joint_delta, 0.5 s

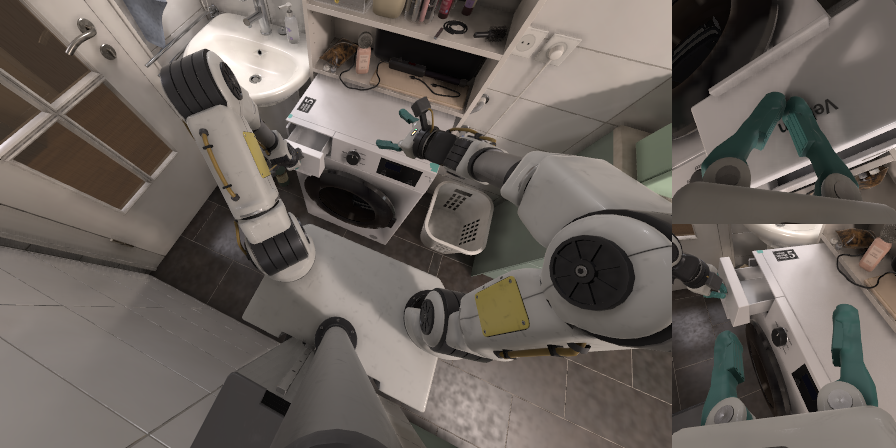R joints -13 1 5 133 -74 -41 23, 422 66 1089, 44 81 -39, 87 -28 41, 72. L joints 52 42 18 126 -5 -12 -79, 411 376 809, 48 12 -87, 58 70 41, 0. Torso joints 636. Camera -8 24 1512, 33 15 -93, 41 -91 0

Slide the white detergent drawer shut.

R500501500499500500500500 L448536493412520536513500
